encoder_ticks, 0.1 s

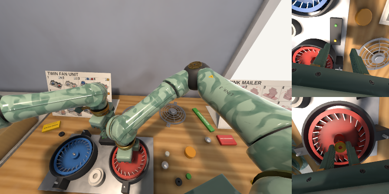R joints 95 13 -112 117 102 -84 62, 325 -17 895, 0 0 -100, 93 -38 0, 27. L joints 95 19 -101 96 116 -94 -17, 459 49 941, 0 0 -100, 85 -53 0, 48. Torso joints 342. Base. Camera 143 -28 1384, 70 -25 -67, -34 -94 0
3130,2197,777,3376,3214,1090,2759,27,3133,2265,896,3135,3366,979,1858,48,342,0,0,2048

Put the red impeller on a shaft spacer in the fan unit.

3127,2190,778,3373,3212,1091,2763,17,3133,2265,896,3136,3365,979,1858,48,342,0,0,2048
